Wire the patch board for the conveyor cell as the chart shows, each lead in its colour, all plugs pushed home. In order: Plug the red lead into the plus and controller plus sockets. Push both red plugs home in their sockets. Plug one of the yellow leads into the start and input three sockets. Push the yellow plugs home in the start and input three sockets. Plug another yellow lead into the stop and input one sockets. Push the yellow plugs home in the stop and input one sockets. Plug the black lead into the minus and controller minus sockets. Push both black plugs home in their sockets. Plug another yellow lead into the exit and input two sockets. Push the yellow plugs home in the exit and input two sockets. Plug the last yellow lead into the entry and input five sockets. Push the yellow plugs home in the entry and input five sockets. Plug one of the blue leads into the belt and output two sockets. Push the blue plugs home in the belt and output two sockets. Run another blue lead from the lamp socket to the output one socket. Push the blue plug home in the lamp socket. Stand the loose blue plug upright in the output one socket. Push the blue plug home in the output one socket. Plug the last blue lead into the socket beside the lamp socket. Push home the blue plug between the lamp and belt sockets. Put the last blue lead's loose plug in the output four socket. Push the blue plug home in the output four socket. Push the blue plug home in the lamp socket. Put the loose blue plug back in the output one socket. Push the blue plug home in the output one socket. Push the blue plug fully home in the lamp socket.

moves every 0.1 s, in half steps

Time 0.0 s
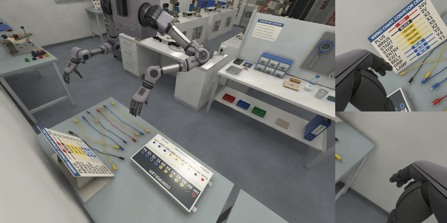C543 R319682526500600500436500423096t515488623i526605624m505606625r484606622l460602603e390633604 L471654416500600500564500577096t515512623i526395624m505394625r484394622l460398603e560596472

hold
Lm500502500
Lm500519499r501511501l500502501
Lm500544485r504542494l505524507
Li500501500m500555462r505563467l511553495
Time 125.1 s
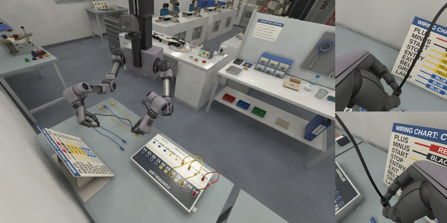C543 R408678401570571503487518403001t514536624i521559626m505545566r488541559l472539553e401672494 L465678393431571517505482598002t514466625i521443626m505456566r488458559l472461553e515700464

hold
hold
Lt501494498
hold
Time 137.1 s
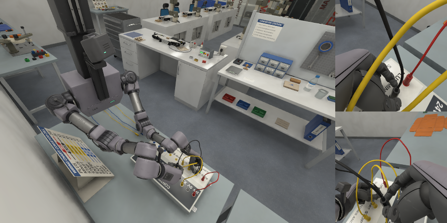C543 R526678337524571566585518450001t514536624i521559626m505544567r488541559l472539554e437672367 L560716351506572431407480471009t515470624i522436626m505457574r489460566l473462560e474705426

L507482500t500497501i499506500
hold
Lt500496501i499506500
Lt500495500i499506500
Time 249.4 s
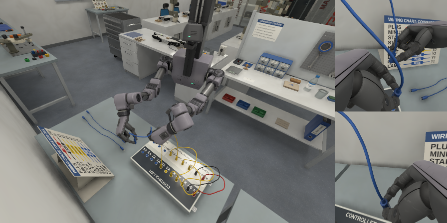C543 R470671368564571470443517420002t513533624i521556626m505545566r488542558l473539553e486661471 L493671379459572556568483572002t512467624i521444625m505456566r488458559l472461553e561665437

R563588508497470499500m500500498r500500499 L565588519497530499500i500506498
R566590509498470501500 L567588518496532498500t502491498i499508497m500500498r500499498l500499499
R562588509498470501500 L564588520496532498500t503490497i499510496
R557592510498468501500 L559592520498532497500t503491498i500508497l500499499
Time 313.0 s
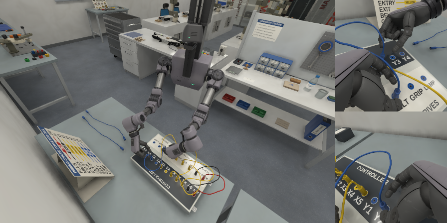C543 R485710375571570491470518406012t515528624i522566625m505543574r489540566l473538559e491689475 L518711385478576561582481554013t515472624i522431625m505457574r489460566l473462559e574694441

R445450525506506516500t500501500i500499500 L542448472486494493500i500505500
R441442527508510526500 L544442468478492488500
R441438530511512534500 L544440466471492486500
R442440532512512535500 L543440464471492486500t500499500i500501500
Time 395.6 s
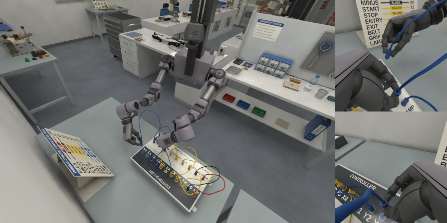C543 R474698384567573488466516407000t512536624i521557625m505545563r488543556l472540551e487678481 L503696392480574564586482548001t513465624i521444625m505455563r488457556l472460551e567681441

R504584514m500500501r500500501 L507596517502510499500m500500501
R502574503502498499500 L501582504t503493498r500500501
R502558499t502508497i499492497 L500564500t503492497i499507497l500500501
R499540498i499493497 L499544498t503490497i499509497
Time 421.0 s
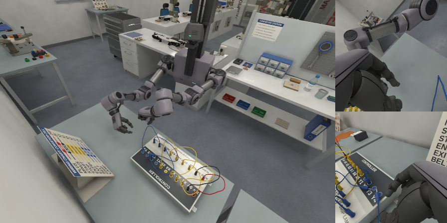C543 R456694406571570502490512401016t515525624i522568626m505544574r489540566l473538560e469682492 L482668403482598497572511431012t515473624i522435625m505457574r489460566l473462560e551651445

hold
hold
hold
hold
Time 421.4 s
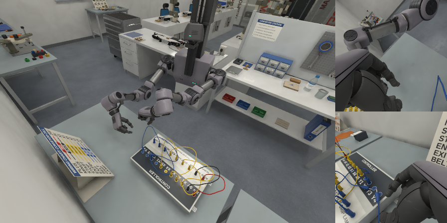C543 R456694406571570502490512401016t515525624i522568626m505544574r489540566l473538560e469682492 L482668403482598497572511431012t515473624i522435625m505457574r489460566l473462560e551651445

hold
hold
hold
hold
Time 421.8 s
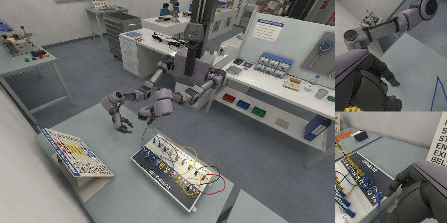C543 R456694406571570502490512401016t515525624i522568626m505544574r489540566l473538560e469682492 L482668403482598497572511431012t515473624i522435625m505457574r489460566l473462560e551651445

hold
hold
hold
hold
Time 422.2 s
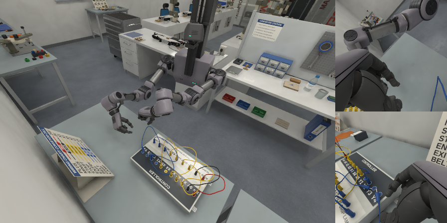C543 R456694406571570502490512401016t515525624i522568626m505544574r489540566l473538560e469682492 L482668403482598497572511431012t515473624i522435625m505457574r489460566l473462560e551651445

hold
hold
hold
hold
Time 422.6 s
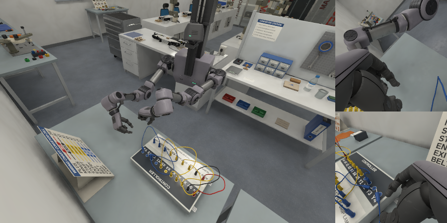C543 R456694406571570502490512401016t515525624i522568626m505544574r489540566l473538560e469682492 L482668403482598497572511431012t515473624i522435625m505457574r489460566l473462560e551651445

hold
hold
hold
hold
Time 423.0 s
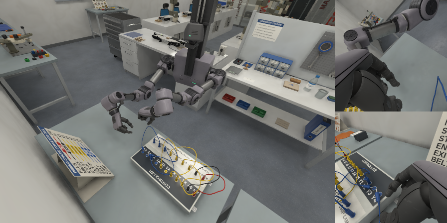C543 R456694406571570502490512401016t515525624i522568626m505544574r489540566l473538560e469682492 L482668403482598497572511431012t515473624i522435625m505457574r489460566l473462560e551651445

hold
hold
R502498506496494505500t500503500i500497499 L502500499506494498500t500499500l500500499
R503494515489488509500t501504500i500494499 L504498499509490496500t501495499i500505499m500500499r500499499
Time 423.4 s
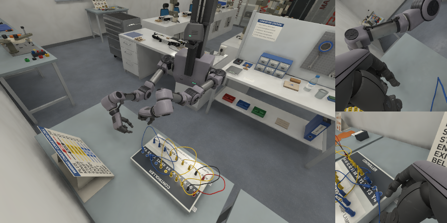C543 R456694407571571502491512401015t515526624i522567626m505544574r489540566l473538560e469683492 L483668403482598498573512432012t515473624i522435625m505457574r489460566l473462560e551651445

R502490525483482514500t501511498i499488497m500500498r500500498l500500498 L509498499514482493500t500499500i500501500m500499500r500499500
R501490531481478518500t500501500i500499500m500500501r500500501l500499500 L509498499517478493500t500497499i500503499
R501488533477474520500i500503501m500500501r500500501l500500501 L511500498519476492500t499502501i500498501r500500501
R502488532477474520500l500500501 L509498496519476492500t500502501
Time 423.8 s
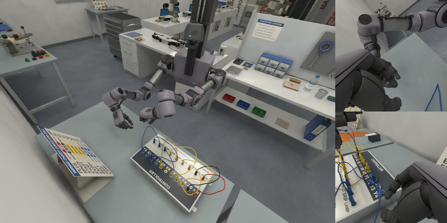C543 R456692413559580501508496400009t515529624i522563625m505544574r489540566l473537560e468687495 L485668403487599508583515447009t515471624i522437625m505456574r489460566l473462559e552653444

R503488534477472520500 L509498496519476492500
R503488534479472519500 L509498496519476492500
R501488533479474519500 L509500496519476492500
R501488533478474517500 L508498494521476491500
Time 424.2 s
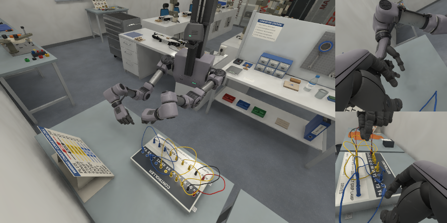C543 R456690420547588498528483405011t515528624i522564626m505544574r489540566l473537560e466691499 L487668402490597520592517465011t515472625i522435626m505456574r489460566l473462559e554655443

R501490533478474517500 L508498494521476491500
R501488533477474520500 L507496493519476492500
R501490531477474520500 L507500493519478492500
R501488531479474519500 L507500493519476492500
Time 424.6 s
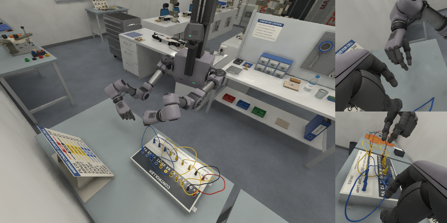C543 R455688426535593490548473416011t515528624i522564626m505544574r489540566l473537560e464694504 L488667401492594532597514483011t515472625i522435626m505456574r489460566l473462559e555656441

R501490531479474519500 L506500491519476492500
R500490532479474519500 L508500490519476492500
R500490532479474519500 L508498490519476492500
R500490532479474519500 L506498491519476492500
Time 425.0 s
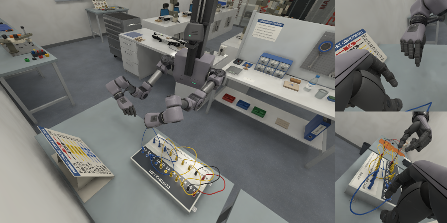C543 R455685433524595481566470431011t515528624i522564626m505544574r489540566l473537560e461696508 L490667400490590543599510502011t515472625i522435626m505456574r489460566l473462559e557658440

R500490532477472520500 L505498489519476492500
R498490530477472520500 L507500488519476492500
R498490530479474519500 L507500486519476492500
R500490529478474517500 L507500486521476491500
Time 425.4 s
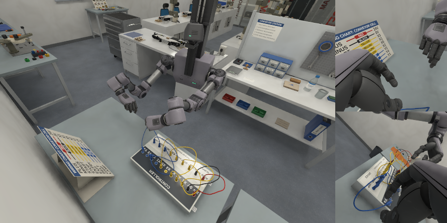C543 R455683438515594470581471450011t515528624i522564626m505544574r489540566l473537560e458697514 L491666398487584553598503519011t515472625i522435626m505456574r489460566l473462559e559659439

R501490531478474517500 L507500486521476491500
R498490530477474520500 L507498486519476492500
R498492530477474520500 L507500486519476492500
R499492527479474519500 L507500486519478492500
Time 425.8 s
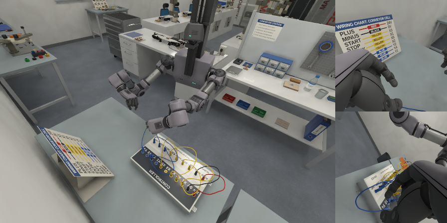C543 R454681443509590458592476468011t515528624i522564626m505544574r489540566l473537560e453697520 L492666395483577561594494534011t515472625i522435626m505456574r489460566l473462559e560659438

R499492524484478516500 L506500487514480493500
R499494517488484511500 L503498491511486495500
R498498508492492506500 L501500494506492498500
hold
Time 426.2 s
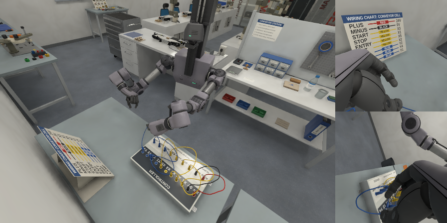C543 R454680447507586450597482481011t515528624i522564626m505544574r489540566l473537560e451697524 L493666393478572565589488543011t515472625i522435626m505456574r489460566l473462559e561659437

hold
R500500500
B501500501
B505498509
B513494524
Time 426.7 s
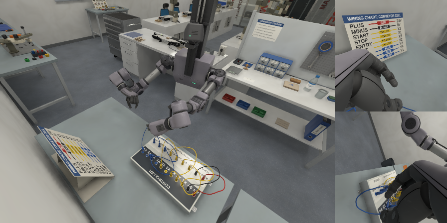C543 R454680446507586450597482482011t515528624i522564626m505544574r489540566l473537560e450697523 L493666393478573565589488544011t515472625i522435626m505456574r489460566l473462559e562659437

B522490542
B531487558
B536486566
B539485572
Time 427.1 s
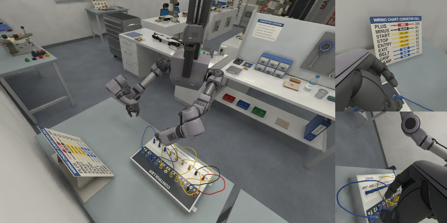C543 R459680426513586451598482494011t515528624i522564626m505544574r489540566l473537560e445697498 L504666378470573562583488554011t515472625i522435626m505456574r489460566l473462559e568660429

B537485569
B534486562
B528488552
B519492537
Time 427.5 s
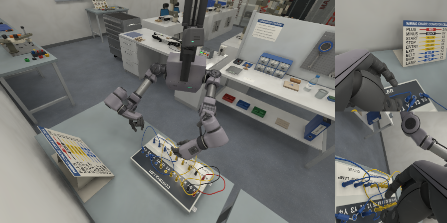C543 R471680396522587455597482513011t515528624i522564626m505544575r489540566l473537560e443697466 L525666358459573555571488569011t515472625i522435626m505456574r489460566l473462559e577660421

B510496519
hold
hold
hold
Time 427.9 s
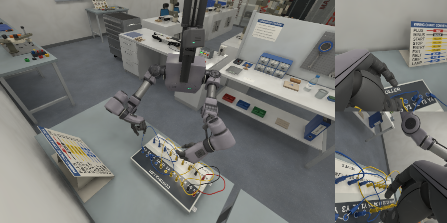C543 R475680389524587456597482518011t515528624i522564626m505544575r489540566l473537560e444697460 L531666354456573553568488573011t515472625i522435626m505456574r489460566l473462559e579660419

hold
hold
hold
hold
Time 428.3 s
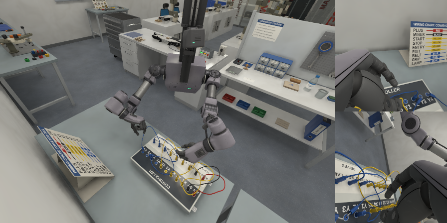C543 R475680389524586456597482517011t515528624i522564626m505544575r489540566l473537560e444697461 L531666354456573553568488573011t515472625i522435626m505456574r489460566l473462559e579659419

R502510499492500498500
R501522497482500495500
R502534499472500490500
R502544499465500487500
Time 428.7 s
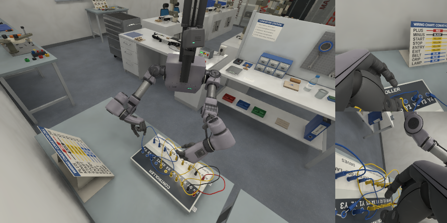C543 R476684388527580447596481520011t515528624i522564626m505544575r489540566l473537560e441701467 L531666354456573553568488573011t515472625i522435626m505456574r489460566l473462559e579659419

R501550502461500488500
R501552504459500486500
R498556508459500486500
R497564509461500488500
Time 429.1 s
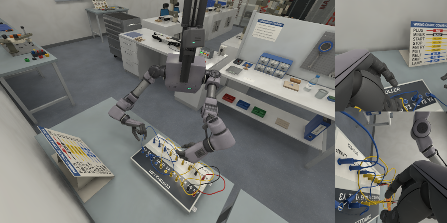C543 R476693388534560427594478525011t515528624i522564626m505544575r489540566l473537560e434706485 L531666354456573553568488573011t515472625i522435626m505456574r489460566l473462559e579659419

R496580512463500488500
R496592512466500489500
R498588508478500493500
R501574504491500497500
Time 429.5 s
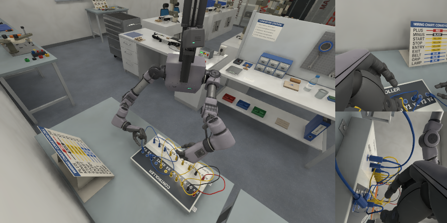C543 R475710390537540416593478530011t515528624i522564626m505544575r489540566l473537560e433711500 L531666354456573553568488573011t515472625i522435626m505456574r489460566l473462559e579659419

R500556500
R500542500
R500528500
R500518500
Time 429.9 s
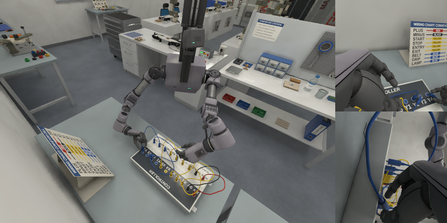C543 R476719390537538415593478531011t515528624i522564626m505544575r489540566l473537560e437714502 L531666354456573553568488573011t515472625i522435626m505456574r489460566l473462559e579659419

R500508500
hold
hold
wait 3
R502498499
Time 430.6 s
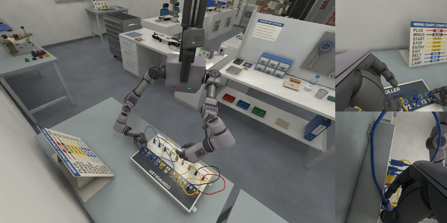C543 R476720390537539416593478531011t515528624i522564626m505544575r489540566l473537560e437714502 L531666354456573553568488573011t515472625i522435626m505456574r489460566l473462559e579659419

hold
hold
hold
Rt500503500i500496500
Rt500505500i499495500
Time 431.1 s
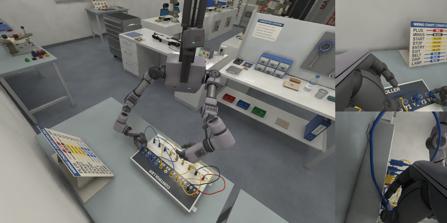C543 R476720390537539416593478531009t515530624i522563626m505544575r489540566l473537560e437714501 L531666354456573553568488573011t515472625i522435626m505456574r489460566l473462559e579659419

Ri499494500
Rt500504500i499494500
Rt500504500i499494500
Rt500501500i500497499
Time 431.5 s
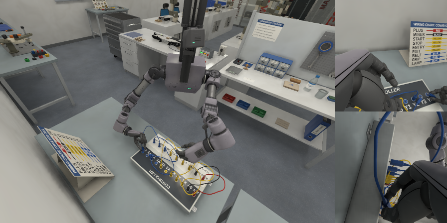C543 R476720390537539416593478531003t515533625i521558627m505544575r489540566l473537560e437714501 L531666354456573553568488573011t515472625i522435626m505456574r489460566l473462559e579659419

Rt501504499i500496498m500500497r500500498l500500498
Rr500500497
Rt501507498i499494498m500500497l500500497
Rm500500497r500500497
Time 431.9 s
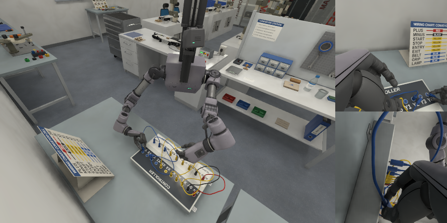C543 R476720390537539416593478531003t515533624i521558626m505544571r489540563l473537557e437714501 L531666354456573553568488573011t515472625i522435626m505456574r489460566l473462559e579659419

hold
Ri499493498m500500498r500501498l500501499
hold
R500494500t501508498i499491497m500500498r500501498l500501498
R500484500t501509498m500500497r500501498
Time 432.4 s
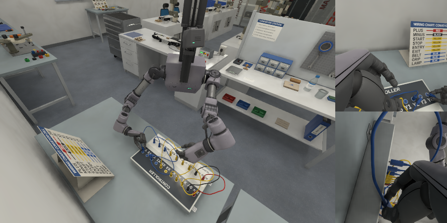C543 R476720390537539416593478531002t514533624i521557626m505544569r488541561l473538555e437714501 L531666354456573553568488573011t515472625i522435626m505456574r489460566l473462559e579659419

R500472500503502498500r500501497l500501498
R500464500508506494500t502509498m500500498l500501498
R500462500517512489500i499491497m500500498
R500464500523516484500r500500499
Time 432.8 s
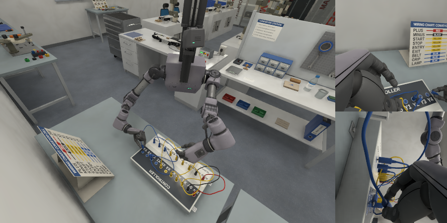C543 R476713390535543417593472525002t514534625i521557626m505544565r488542558l472539553e435712502 L531666354456573553568488573011t515472625i522435626m505456574r489460566l473462559e579659419

R502468499527520482500
R502468499528520481500
R501468497527520479500
R498470497527520479500
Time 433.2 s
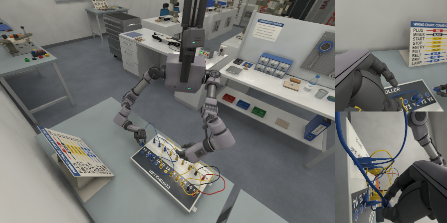C543 R476708390531553421591459508002t514534625i521557626m505544565r488542557l472540553e433711502 L531666354456573553568488573011t515472625i522435626m505456574r489460566l473462559e579659419

R497472495528520481500
R497474495528520481500
R498474494528520481500
R497476495528522481500
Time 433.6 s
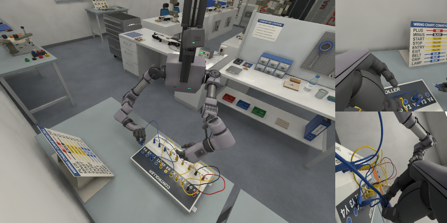C543 R475702390528565430583446483002t514534625i521557626m505544565r488542557l472540553e434711501 L531666354456573553568488573011t515472625i522435626m505456574r489460566l473462559e579659419

R497478495527520482500
R497480495528520481500
R497482495528520481500
R497484495528520481500
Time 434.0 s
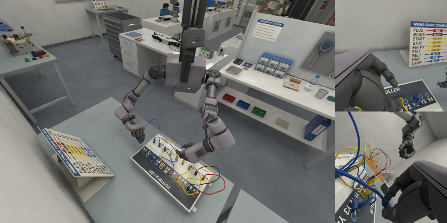C543 R474698389528575440571442460002t514534625i521557626m505544565r488542557l472540553e436712497 L531666354456573553568488573011t515472625i522435626m505456574r489460566l473462559e579659419

R497486495527520482500
R495488496528520481500
R495490496528520481500
R494490494528522481500
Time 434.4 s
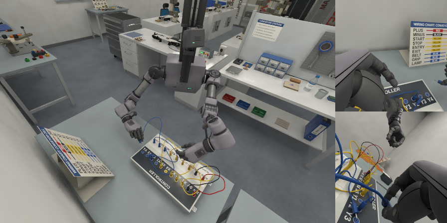C543 R473696388531582452556443440002t514534625i521557626m505544565r488542557l472540553e438713494 L531666354456573553568488573011t515472625i522435626m505456574r489460566l473462559e579659419

R496494493528522481500
R497496495528520481500t503509497
R496498493528520481500
R494500494528520481500
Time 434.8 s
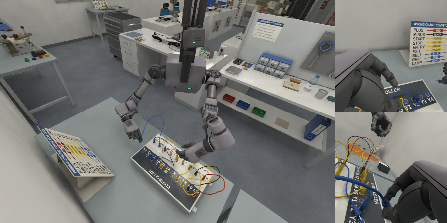C543 R473695388536585462541449424002t514534624i521557626m505544565r488542557l472540553e441714489 L531666354456573553568488573011t515472625i522435626m505456574r489460566l473462559e579659419

R494500494528520481500
R494500494528520481500
R497498495528520481500
R495500496528520481500
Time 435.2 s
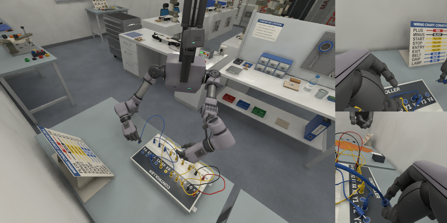C543 R472695387545586475520464409002t515534624i521557626m505544565r488542557l472540553e444714484 L531666354456573553568488573011t515472625i522435626m505456574r489460566l473462559e579659419

R494500494527520482500
R494500494528520481500
R494500494528520481500
R494500494529520483500
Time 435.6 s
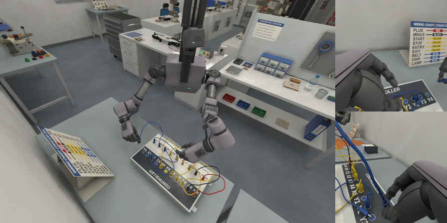C543 R471695386554583485503481402002t515534624i521557626m505544565r488542557l472540553e446713480 L531666354456573553568488573011t515472625i522435626m505456574r489460566l473462559e579659419

R494502494529520483500
R495500496528520481500
R493502497528520481500
R493500497528520481500
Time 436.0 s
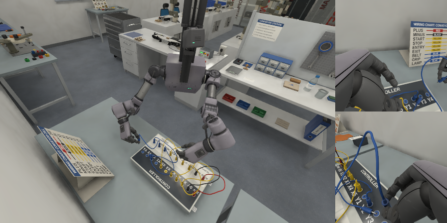C543 R470695386562578493489500401002t515534624i521557626m505544565r488542557l472540553e447712476 L531666354456573553568488573011t515472625i522435626m505456574r489460566l473462559e579659419

R495502496525518483500
R495500496520514487500
R496500498513508491500
hold
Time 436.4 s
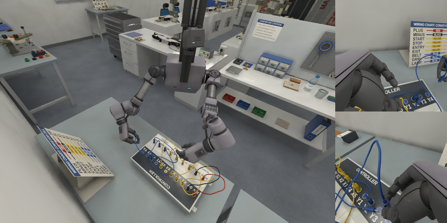C543 R469695385570571498478518404002t515534624i521557626m505544565r488542557l472540553e447710473 L531666354456573553568488573011t515472625i522435626m505456574r489460566l473462559e579659419

hold
hold
R509516499499500503500t503513496i499487495
R517536496t503517495i498483493m500501499l500500499
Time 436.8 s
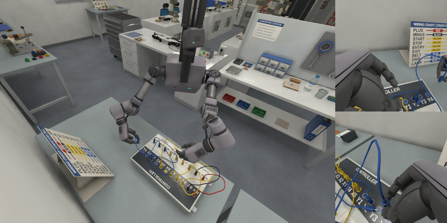C543 R469695385570571498478519404002t515534624i521557626m505544565r488542557l472540553e448711473 L531666354456573553568488573011t515472625i522435626m505456574r489460566l473462559e579659419

R526558495497500502500r500501499
R529570493495500503500l500501499
R522564497t504517494m500500499l500501499
R513552498
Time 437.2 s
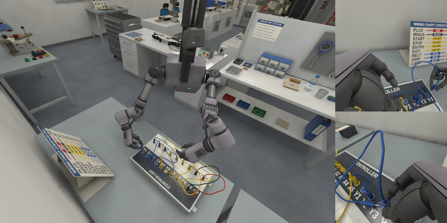C543 R475709384569573497478517404001t514535624i521557626m505545563r488543556l472540551e457717476 L531666354456573553568488573011t515472625i522435626m505456574r489460566l473462559e579659419

R503536498
R500526500
R500512500
hold
